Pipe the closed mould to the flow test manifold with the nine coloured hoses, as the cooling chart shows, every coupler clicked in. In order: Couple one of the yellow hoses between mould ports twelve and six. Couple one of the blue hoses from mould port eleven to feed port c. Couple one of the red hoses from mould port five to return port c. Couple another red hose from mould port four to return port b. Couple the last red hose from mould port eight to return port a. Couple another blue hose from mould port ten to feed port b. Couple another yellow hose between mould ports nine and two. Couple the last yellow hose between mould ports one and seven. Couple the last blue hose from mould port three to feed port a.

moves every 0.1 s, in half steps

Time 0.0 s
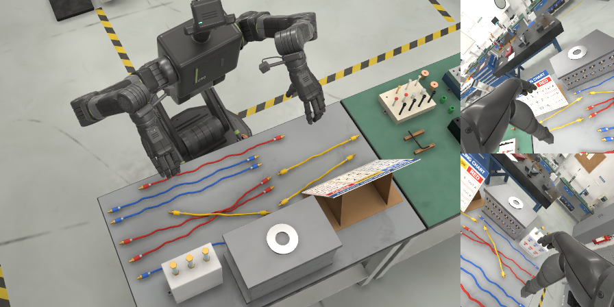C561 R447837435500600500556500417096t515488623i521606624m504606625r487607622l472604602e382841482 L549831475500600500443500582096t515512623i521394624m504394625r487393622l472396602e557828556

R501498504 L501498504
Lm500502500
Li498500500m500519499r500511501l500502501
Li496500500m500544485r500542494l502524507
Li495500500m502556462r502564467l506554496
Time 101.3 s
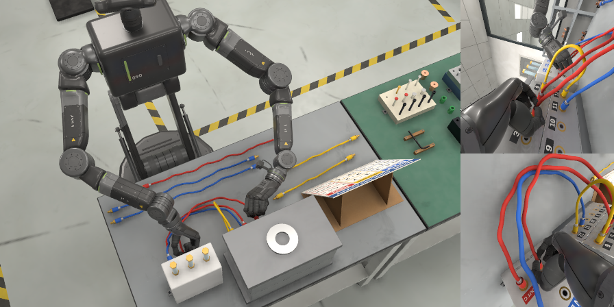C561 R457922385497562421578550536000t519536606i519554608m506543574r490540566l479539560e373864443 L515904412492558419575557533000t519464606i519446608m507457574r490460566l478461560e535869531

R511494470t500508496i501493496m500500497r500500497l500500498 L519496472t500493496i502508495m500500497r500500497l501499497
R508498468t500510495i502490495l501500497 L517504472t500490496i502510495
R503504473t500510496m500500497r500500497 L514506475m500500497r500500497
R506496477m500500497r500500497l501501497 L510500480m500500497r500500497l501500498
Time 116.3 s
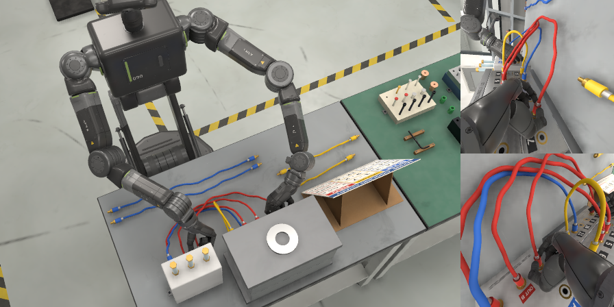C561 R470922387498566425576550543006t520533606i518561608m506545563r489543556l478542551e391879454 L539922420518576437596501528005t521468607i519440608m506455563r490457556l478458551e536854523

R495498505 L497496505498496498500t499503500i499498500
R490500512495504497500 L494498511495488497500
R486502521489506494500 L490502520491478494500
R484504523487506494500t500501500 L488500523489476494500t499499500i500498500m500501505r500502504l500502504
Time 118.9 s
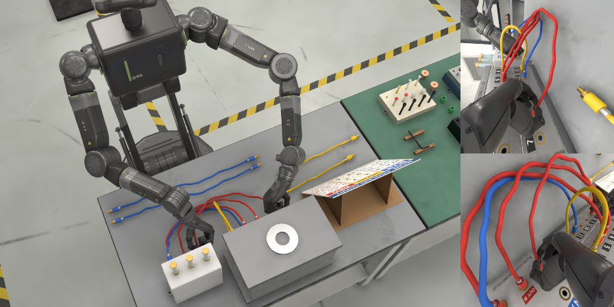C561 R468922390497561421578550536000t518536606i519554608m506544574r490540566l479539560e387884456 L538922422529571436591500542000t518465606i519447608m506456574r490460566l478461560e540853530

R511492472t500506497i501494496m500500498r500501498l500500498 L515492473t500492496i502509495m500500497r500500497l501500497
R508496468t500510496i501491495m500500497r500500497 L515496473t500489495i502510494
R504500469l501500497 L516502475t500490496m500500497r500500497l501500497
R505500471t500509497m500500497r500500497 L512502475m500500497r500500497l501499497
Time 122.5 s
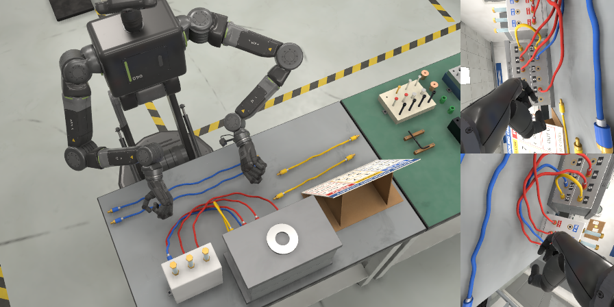C561 R426913419451561438586522453013t517527607i517567608m506543574r490540566l479539560e361905475 L525916459577554466527521594012t517472606i517434608m506457574r490459566l479461560e546853545

R420508531493540487500 L479504551506458501500e483526463
R420508531495540487500 L479506549509458504500
R422508531495538487500 L479506549509460506500
R420508529496538489500 L481506548510462508500
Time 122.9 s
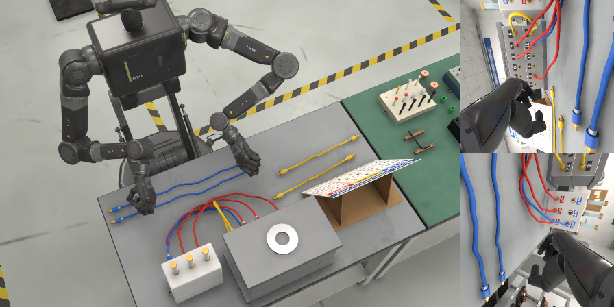C561 R410915425442564450572512432013t517527607i517567608m506543574r490540566l479539560e353909483 L521918470581558491500516599012t517472606i517434608m506457574r490459566l479461560e543859539

R420508531496538489500e460508538 L483506548512462510500
R420508529494540489500e460506538 L482506546511462514500
R426512528494538489500 L482506544511462514500
R433522525496534489500 L484508544511464516500
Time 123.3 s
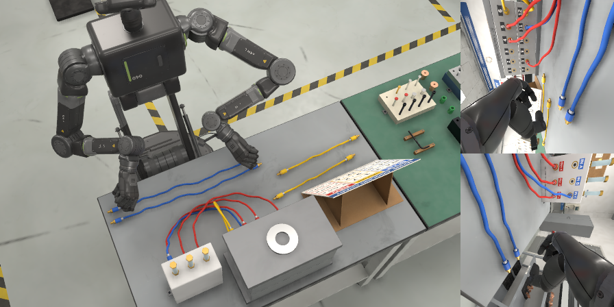C561 R394917431436568464552504415013t517527607i517567608m506543574r490540566l479539560e344910491 L518920480574565516473507596012t517472606i517434608m506457574r490459566l479461560e540864535

R449532520496530491500 L485514541511464516500
R468536512497524493500 L488520533507470515500e491518496
R487536505497516496500 L493526520504478509500
R496528501500508498500 L498522511501488504500
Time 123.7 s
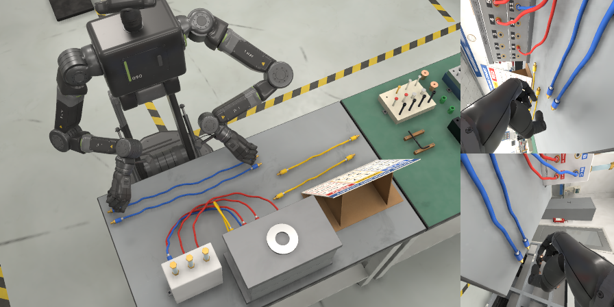C561 R388923434435570471540500408013t517527607i517567608m506543574r490540566l479539560e341911498 L515923486564571530457500590012t517472606i517434608m506457574r490459566l479461560e538868535

hold
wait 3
L500500500
R502500498
R503500495 L502502498
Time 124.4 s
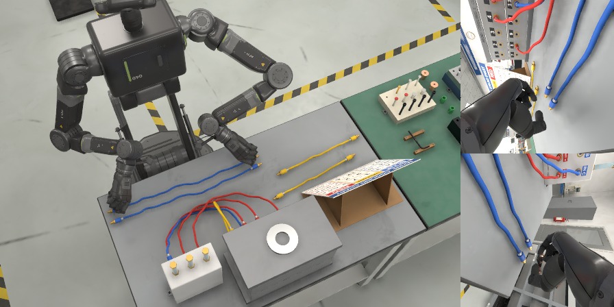C561 R388925434435571472539500408013t517527607i517567608m506543574r490540566l479539560e341912499 L515925487563571532455500589012t517472606i517434608m506457574r490459566l479461560e537869535

L504502497
hold
L500500500
hold
hold
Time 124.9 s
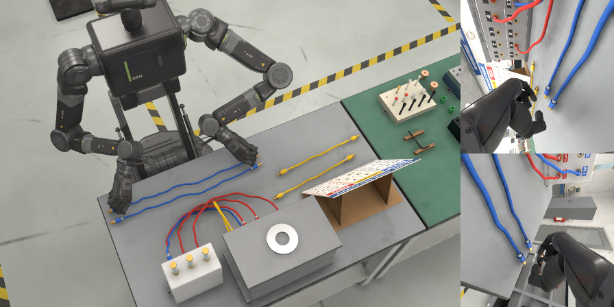C561 R389925433435571472539500408013t517527607i517567608m506543574r490540566l479539560e342912498 L516926487563571532455500589012t517472606i517434608m506457574r490459566l479461560e537869535

R498506502 L498506502
R497516505 L498516502498500498500
R497524505 L499524504
R497526505500502500500 L499526504498500498500
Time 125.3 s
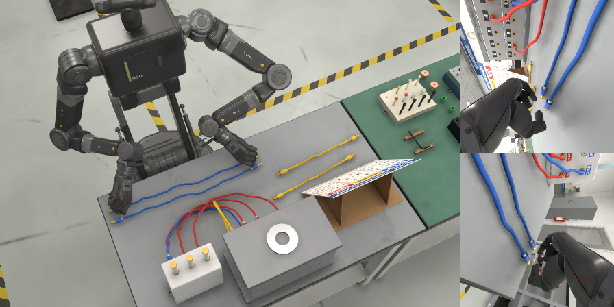C561 R388928434435571472539500408013t517527607i517567608m506543574r490540566l479539560e341912500 L515928487564571531455502589012t517472606i517434608m506457574r490459566l479461560e537870535

R498524502 L499526504496502499500
R498522502 L498522502
R498518502 L499518504498500498500
R500518502 L495514507498500498500
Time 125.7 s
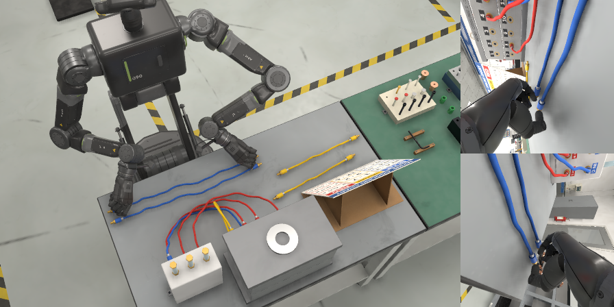C561 R388933434435571473538500408013t517527607i517567608m506543574r490540566l479539560e340912502 L515934488565571529455504589012t517472606i517434608m506457574r490459566l479461560e536873536

R500516500 L494512509
R500516500 L496510509
R500512500 L497510507
R500510500 L499510504
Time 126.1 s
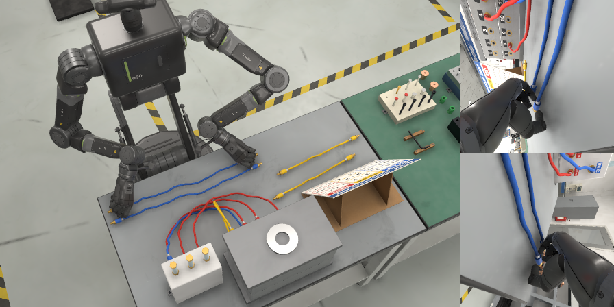C561 R388936434435571473538500408013t517527607i517567608m506543574r490540566l479539560e340912503 L514936490565571529456505589012t517472606i517434608m506457574r490459566l479461560e535874536

R500506500 L498508500
hold
hold
hold
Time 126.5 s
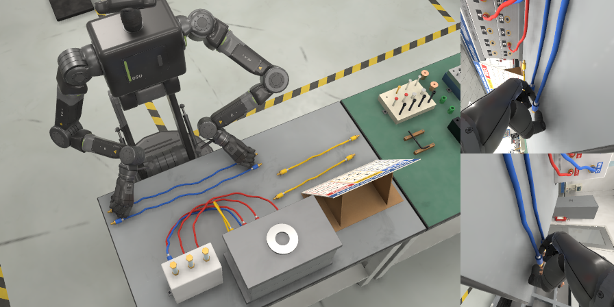C561 R388937434435571473538499408012t516528606i517567607m506543574r490540566l479539560e340912503 L514937490565571529456505589012t516472606i517434608m506457574r490459566l479461560e535875536

Rt501504500i500496500 Lt501496500i500504500
R498500500t501505500 L502498500i500505500
R498498500i501495500 Li501505500
Ri501495500 Lt501498500i500505500
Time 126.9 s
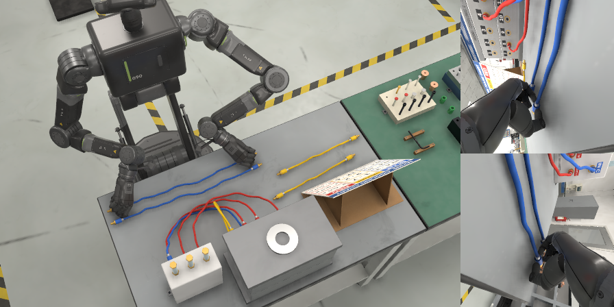C561 R388937434435571473538500408006t517532606i518563608m506543574r490540566l479539560e340912503 L514937490565571529456505590006t517468606i518438608m506457574r490459566l479461560e535875537

Ri500495500 L500498498t501498500i501505500
Rt500501500i500495500 Li500503500
Rt500500499i500498499 Lt501498499i501504498m500500499r500500499l500500499
Rt501505497i501494496m500500498r500501498l500500498 Lt501493496i501507495m500500497r500500497l501500497
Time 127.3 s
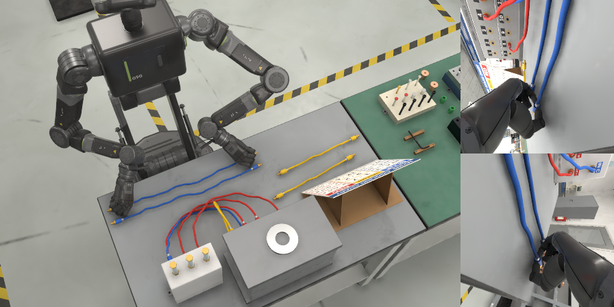C561 R388936434435571473538500408005t517532606i518560608m506543574r490540566l479539560e340912503 L514936489565571529456505589004t517468606i518441608m506457574r490459566l478461559e535875536

Rt501510495i502490494m500500497r500500497l501500497 Lt501496497i501505496
Rt501506497i501495497m500500497 Lt500494498i501507497m500500497r500500497
Rt501503498i501496498m500500497r500500497l501501497 Lm500500497r500500497l501500497
Rt500503498m500500497r500500497 Lt500495498m500500497
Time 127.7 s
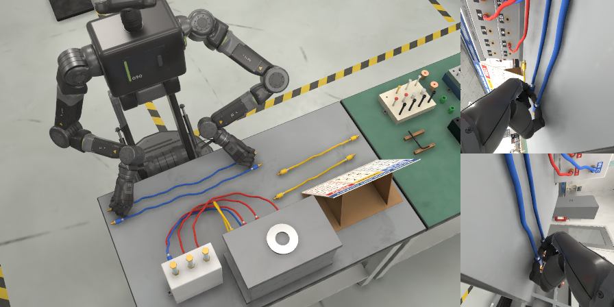C561 R388937434435571473538500408004t518533605i518560607m507543570r490540563l479539557e340912503 L514936489565571529456505589003t517467606i518441608m507456570r490460562l479461556e535875536

Rm500500497l500500498 Lm500500497r500500497
R502488498500498502500m500500497r500500497l500500498 L500488498498502500500m500500497r500500497l500500498
R506466497501492504500e496494480 L501466494496508501500e513476502
R519450490503482506500m500500497r500501497l500501498 L503450481492518501500m500500497r500499497l500499498e521462504
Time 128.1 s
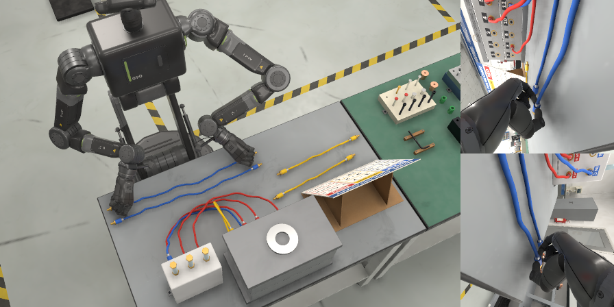C561 R389932434435570471542501409003t518533605i518560607m507543567r490540559l479540554e340912501 L514932488566571525459506591003t517467606i518441608m507456566r490460559l479461553e536873537

R534446484504472509500 L506448464491528504500
R548454475504466511500 L507458452489534504500
R556462471505464513500m500501498r500501498l500501498 L510464443487536505500m500499498r500499499l500499499
R559466469507464513500i501494497 L509468441485536505500t501493497i502509496
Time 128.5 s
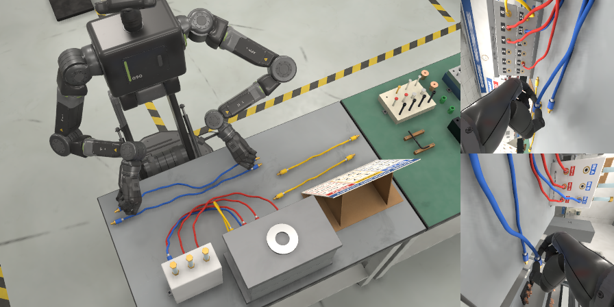C561 R399924429437565458561508421004t518533605i518560607m507544564r490541557l478541552e342910493 L516924478567574503480513597004t517467606i518441608m507456564r490459557l479459552e541865540

R559470469506464511500t500504498i501493496 L511470441485536507500t501492496i502510495
R559470467506462511500t500506497i501492495m500501499r499502499 L511470439487536507500t501490495i502511494r499499499l500499499e521460527
R557470469504462511500t501507496i502491494 L511472439487536505500t501488494i502512493e519462525
R557468469504462511500t501509495i502489494 L509472439485538505500t501487493i503513492
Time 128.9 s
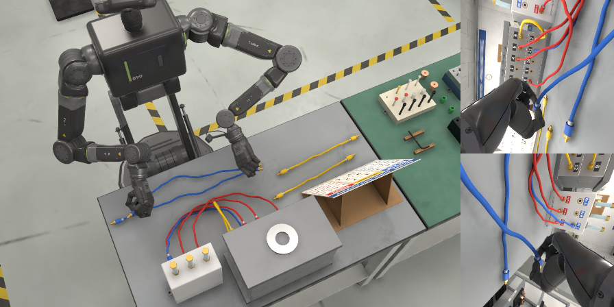C561 R411918422444562445578517440004t518533606i518560607m507545563r490543556l478542551e348907483 L518919465562576481504522598004t517467606i518441608m507455563r490458556l478458551e545857545

R557470469506464511500t501510494i503488493 L511472441485536507500i503514491r500499499
R557468467506464511500t500510495 L513470441485536507500t502486493i502515491
R557468467504464511500t500513494i502486493 L513470439485536505500i498514491
R557468467504462511500 L511470439485538505500
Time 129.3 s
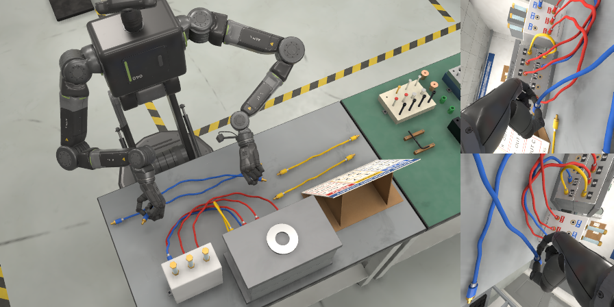C561 R423912415454559434589526461004t517534606i519560608m507545563r490543556l478542551e354903474 L520914452552575459527532591004t517467607i518441609m507455563r490457556l478458551e547853550

R557470467506462511500 L511472439487538507500
R555470467506462511500 L513470439485536507500e503488504
R555468467506464511500 L513470437485536507500
R555468467504464511500 L511474437485538505500
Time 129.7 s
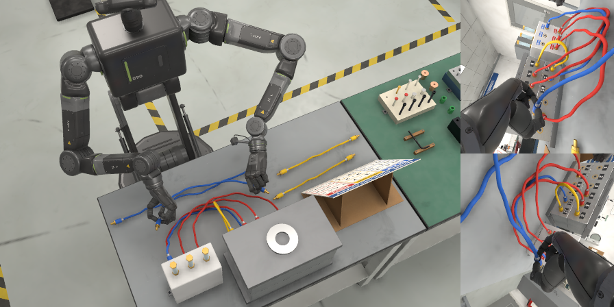C561 R435906408467559426593535486004t517534606i518560608m507545563r490543556l478542551e360897465 L522908438536572440547541578003t517467607i518442609m507455563r490457556l478458551e548851551

R555468467504462511500 L506478436485538505500
R551470470504464511500 L499492441487536505500
R548470473506468509500 L492508449489532504500
R542474476506472509500 L488522459491528504500
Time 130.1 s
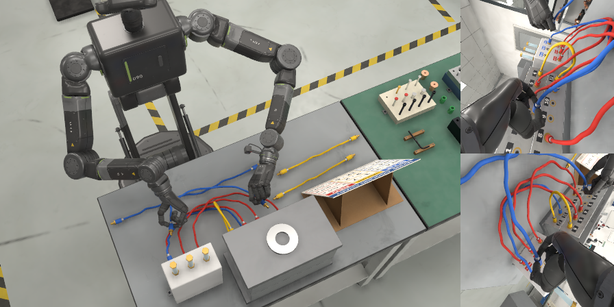C561 R447901401480559422590542509004t517534606i518560608m507545563r490543556l478542551e367889457 L522908426518567428563548561003t517467607i518442608m507455563r490457556l478458551e544863549

R541478470504470509500 L482534467489528504500
R542484464504466509500t503513494i503485491 L476544472487532505500
R529502458504468509500 L475548476487532507500
R511520461504472509500 L476544480487528507500t501488494i502512494
